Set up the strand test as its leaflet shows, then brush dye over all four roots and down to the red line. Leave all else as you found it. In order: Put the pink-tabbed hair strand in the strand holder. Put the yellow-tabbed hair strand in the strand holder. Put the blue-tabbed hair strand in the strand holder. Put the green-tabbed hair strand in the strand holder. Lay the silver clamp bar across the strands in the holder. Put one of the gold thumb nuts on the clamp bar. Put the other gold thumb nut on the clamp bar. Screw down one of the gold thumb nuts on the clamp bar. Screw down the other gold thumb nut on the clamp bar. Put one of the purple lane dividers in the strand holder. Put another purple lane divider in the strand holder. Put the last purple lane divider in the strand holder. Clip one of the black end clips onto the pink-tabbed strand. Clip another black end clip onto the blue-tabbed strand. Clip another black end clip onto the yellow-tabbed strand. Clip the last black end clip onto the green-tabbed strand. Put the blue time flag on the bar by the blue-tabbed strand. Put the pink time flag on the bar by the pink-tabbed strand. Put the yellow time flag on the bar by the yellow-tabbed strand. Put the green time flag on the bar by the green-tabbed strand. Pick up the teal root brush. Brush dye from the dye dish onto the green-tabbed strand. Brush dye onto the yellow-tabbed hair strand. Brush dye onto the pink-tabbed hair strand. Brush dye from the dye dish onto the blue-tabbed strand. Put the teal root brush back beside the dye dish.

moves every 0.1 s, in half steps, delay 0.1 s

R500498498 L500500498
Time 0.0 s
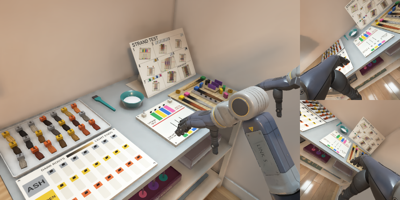C534 R608624426500600500433500574096t515488623i521606624m504606625r487607622l472604602e682624392 L542628384500600500567500426096t515512623i521394624m504394625r487393622l472396602e589631319

R500504498 L500504498
R500518496e500518500 L500516496e500518500
R500532496e500536502 L500534496e500536502
R500544498e500546496 L500546498e500544498
R500548498e499546488 L500548498e498544492
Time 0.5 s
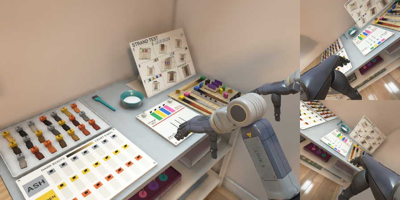C534 R608631426500600500433500574096t515488623i521606624m504606625r487607622l472604602e682631391 L542635384500600500567500426096t515512623i521394624m504394625r487393622l472396602e588638319

R500544496e500542492 L500544496e498542494
R500538496e500540498 L500538496e500540498
R500534498e500538504 L500534498e500538504
R500530498e500534510 L500530498e502536508
R500520498e501524518 L500520498e505528514
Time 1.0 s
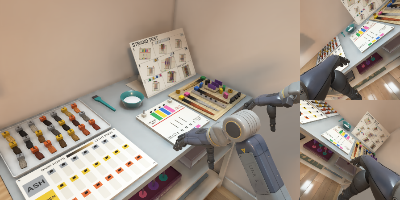C534 R608642426500600500433500574096t515488623i521606624m504606625r487607622l472604602e682642390 L542646384500600500567500426096t515512623i521394624m504394625r487393622l472396602e588649318

hold
hold
hold
hold
hold
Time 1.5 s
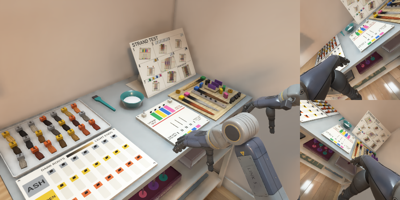C534 R608643426500600500433500574096t515488623i521606624m504606625r487607622l472604602e682643392 L542647384500600500567500426096t515512623i521394624m504394625r487393622l472396602e589650320

B502499500
B510495501
B522489503
B534483504
B543479504
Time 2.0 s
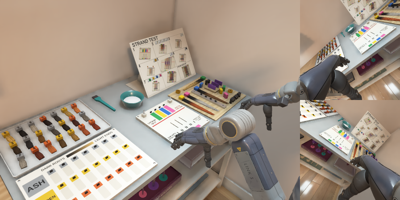C534 R605642434500600500433500574096t515488623i521606624m504606625r487607622l472604602e678643402 L539646392500600500567500426096t515512623i521394624m504394625r487393622l472396602e586650329

B550476505
B554474506
B554474506
B552475506
B547477505
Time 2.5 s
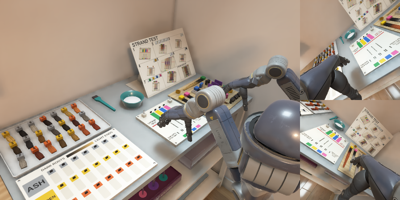C534 R592643466500600499431500572096t515488623i521606624m504606625r487607622l472604602e667643434 L528647423500600499569500428096t515512623i521394624m504394625r487393622l472396602e576650359

B540481504
B530485503
R502496492 B519491502
B507496501
hold
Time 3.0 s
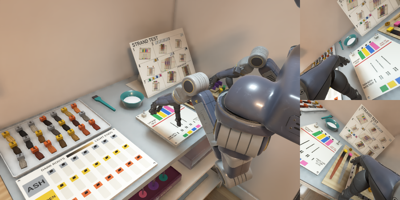C534 R586643482500600499430501572096t515488623i521606624m504606625r487607622l472604602e662643450 L522647437500600499570499428096t515512623i521394624m504394625r487393622l472396602e571651374

hold
hold
hold
hold
hold
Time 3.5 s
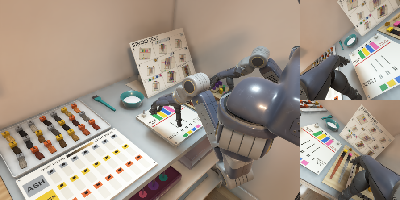C534 R587643481500600499430500572096t515488623i521606624m504606625r487607622l472604602e662643450 L522647437500600500570500428096t515512623i521394624m504394625r487393622l472396602e572650374

hold
hold
hold
hold
Lr500502500
Li501500500m501500500r500520501l501508504
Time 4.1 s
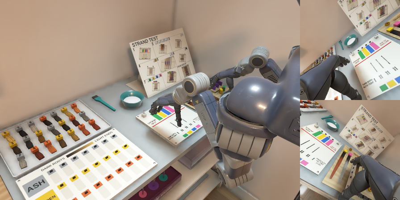C534 R587643481500600500430500572096t515488623i521606624m504606625r487607622l472604602e662643450 L523647437500600500570500428096t515512623i521394624m504394625r487394622l472396602e572650374

Li502500500r501552487l503537506
Li502500500m502500500r502562457l507561486
Lr502542447l506554460
Lr502514461l505527456
Lr501502487l501504474
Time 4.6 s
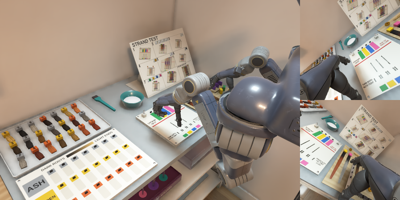C534 R587643481500600500430500572096t515488623i521606624m504606625r487607622l472604602e662643450 L523647437500600500570500428096t515512623i523394624m506394625r490460571l479462572e572650374

Lr500500498l500500491
Lr500500498
Ri499500500m500493500r500499500 Lr500499497l500500498
Ri497500500m500467494r500480501l501492504 Lr500500498l501500498
Ri495500500m501445473r501448487l503463506 Lr500500498
Ri495500500m502449457r502437457l507439486 Lr500500499l500500498
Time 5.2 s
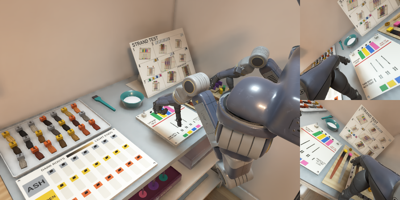C534 R587643481500600500430500572092t515488623i519606624m504584623r487594623l472599605e662643450 L523647437500600500570500428096t515512623i523394624m506394625r490460567l479462562e572650374

Rm502472461r502458447l506446460
Rm501491478r502486461l505473456
Rm500497491r501499487l501496474 Ll500499499
Rm500500494r500500498l500500491
Rr500500498
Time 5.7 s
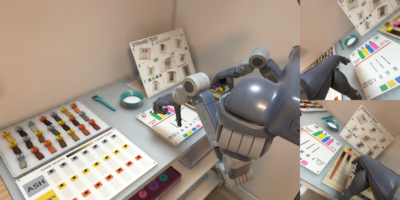C534 R587643481500600500430500572071t515488623i515605624m506543577r490540570l479539564e662643450 L523647437500600500570500428096t515512623i523394624m506394625r490460566l479461560e572650374

Rr500501497l500500498
R500496498t500504501i500491502r500500497l500501496 L498496496t500496501i501507501m500504500
R492488506t500512502i500483502l500501497 L489482488500498500500t500488501i501515501m500512500
R483480517t500512501i500484501 L477464477500494500500i500514501m500512500
R468488536t500513500i500489500 L454442460500488500500t500487500i500511500m500512500
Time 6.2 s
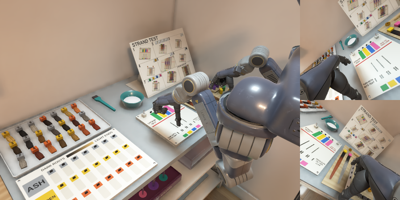C534 R585641482500600500430500572058t515495625i515593626m506544574r490540566l479539560e660641455 L521644435500600500571500429085t515504624i524406626m506402625r490460566l479461559e571649378

R452504552t500510500i500489500 L435426443500484500500t500488500i500511500m500512500
R441526567t500511500i500488500 L421436430500480500500t500487500i500511500m500512500e477454577
R433544575t500512500i500489500 L412458424500478500500t500487500i500511500m500512500e489444575
R429556577502498502500t500511500i500495500 L412480420500478500500t500488500i500511500m500512500e497438570
R431560577t500499500 L412494420500478500500t500490500i500505500m500510500e476452555
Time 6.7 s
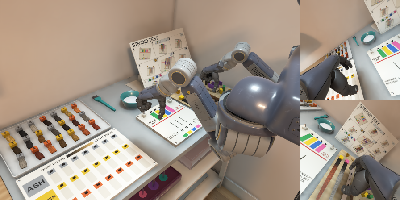C534 R570647500500600499430501571032t515513625i515576626m506544574r490540566l479539560e651637466 L501629418501600500582500443049t515486624i524423626m506420625r490460566l479461559e568635398

R439558571t501514498i502482496m500500499r500500498l500500499 L410500420500478502500t500498500i500504500m500505500e444470539
R449554560t500501500i500498500m500499500r500501500l501500500 L408502420498478502500t500498500m500503500e425480527
R464542540t499504500m500500501 L410502420498478500500t500496499i500505499m500503499e419480520
R479526523t499498500m500500501r500500501 L412498420500478500500t501479495i499512497m500511497r500500498l500500498e415478514
R490512508 L412498420500478502500t500495499i500503499m500503499r500500499l501500500e412480506
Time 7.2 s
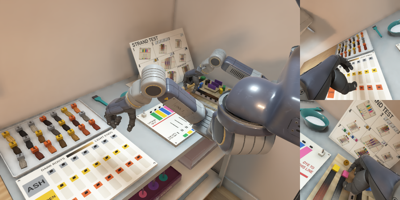C534 R556662516500600499430501571023t515519624i516572625m506543574r490541566l479539560e643636470 L476629396501600500592499461032t515477624i524430625m506429625r490460566l479461559e547627406

R498502500 L412500422500478502500t500504501i500496501m500497501r500500501l500500501e412480500
L412500422500478502500r500500501e414478492
L412500422500478502500e415476486
L412500422500478502500e419476480
L412500422500478502500e423476473
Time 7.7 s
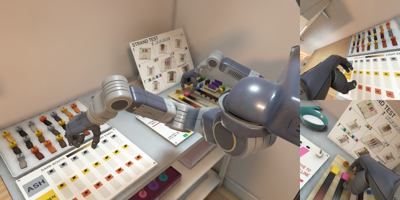C534 R555663517500600500430500571024t515520624i515573626m506544574r490540566l479539560e643636470 L451629375501600500598499481033t515477624i524429625m506429625r490460566l478461560e522620404

L419500428500478502500
L431504439500482500500e442492465
L450512458500488502500e463504470
L471516473500492502500
L489512488
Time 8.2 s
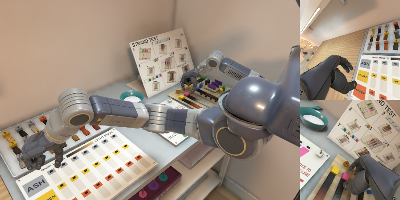C534 R555663517500600500430500571024t515520624i515573626m506544574r490540566l479539560e643636470 L432631358501600501600500497034t515477624i524429625m506429625r490460566l478461560e508618396

hold
L502500500
hold
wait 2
R502498498 L502496498
hold
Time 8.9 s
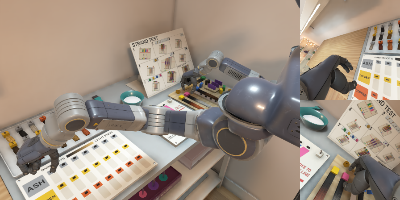C534 R555663517500600500430500571024t515520624i515573626m506544574r490540566l479539560e643636470 L431632358500600500600500498034t515477624i524429625m506429625r490460566l478461560e509618395

R502498498
hold
hold
R500506498500498498500t500505500i500494499
R500512500500496498500t502526494i503474493m500500498r500500498l500500498
R500516500t500507499i500493498m500500499r500500499l500500499
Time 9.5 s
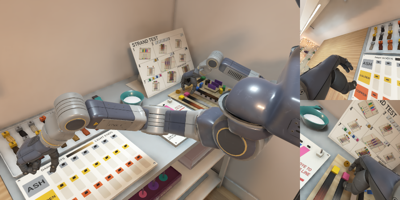C534 R555664517501600500429501570012t515527623i516565624m506544574r490540566l479539559e643636470 L431632358500600500600500498034t515477624i524429625m506429625r490460566l478461560e509618395

R502518498t500496501i499506501m500500501r500500501l499500500
R502514498m500500501r500500501l500500501
R502510498
Ri499506502
R500502500
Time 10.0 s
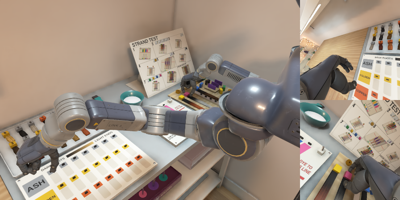C534 R555667517501600500428501570019t515523624i515570625m506544574r490540566l479539560e643638469 L431632358500600500600500498034t515477624i524429625m506429625r490460566l478461560e509618395

Ri499500500
Ri500499499
hold
hold
R502502500
R502504500
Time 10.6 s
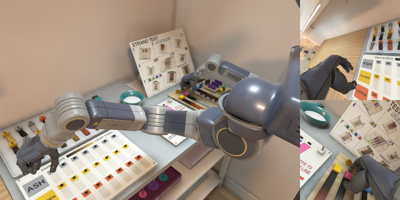C534 R555667517501600500428500570019t515523624i515570625m506544574r490540566l479539560e643638469 L431632358500600500600500498034t515477624i524429625m506429625r490460566l478461560e508618395

R502502498
hold
hold
R500500502t500504500i500497500
R500500504
Rt500505500i500497500
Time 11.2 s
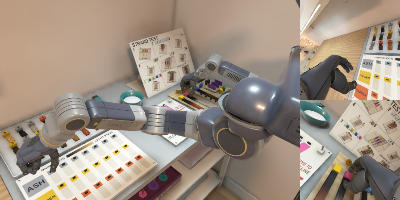C534 R555668518501600500428501570016t515525624i515569625m506543574r490540566l479539560e643637469 L431632358500600500600500498034t515477624i524429625m506429625r490460566l478461560e509618395

Rt500504500i500496500
Rt500504500
Rt500504500i500501500
Rt500504500
R500498498t500504500
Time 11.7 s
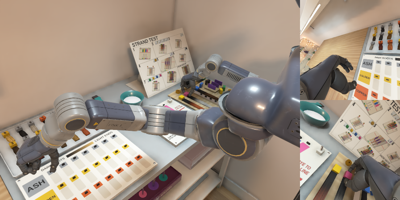C534 R555668518501600500428501570010t515531624i516568625m506544574r490540566l479539560e643637469 L431632358500600500600500498034t515477624i524429625m506429625r490460566l478461560e509618395

R496486494t500504500
R489468488t500504500e495484516
R473446475t500504500e481476527
R452434458500502500500t500502499i500498499e461472534
R433446443t501507497i501491498m500500498r500500498l500500499e443476531
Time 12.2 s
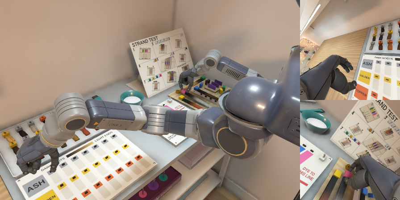C534 R549657512500600500429500570006t515535624i516569625m506544574r490540566l479539560e638633474 L431632358500600500600500498034t515477624i524429625m506429625r490460566l478461560e509618395

R421468434502502500500t501513495i501486496m500500497r500500497l501500497e433482523
R417486430t501513496i502487497m500500497r500500497e427486515
R423498433500502500500t499495502i499504502m500500502r500500502l500500501e428488507
R454500460t499493503i499505503
R487500487t499495503i499503502
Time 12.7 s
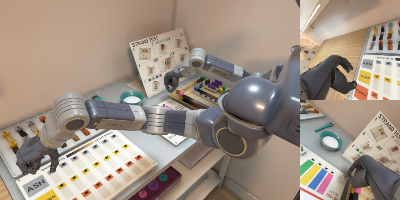C534 R529653496501600501430500571000t516540623i516562625m506543573r490540565l479539559e621629478 L431632358500600500600500498034t515477624i524429625m506429625r490460566l478461560e509618395

Ri499498501
R504498500t500503500i500496500
R502498500500500500500t500504500i500495500
Ri501494500
Rt499501500i500497500
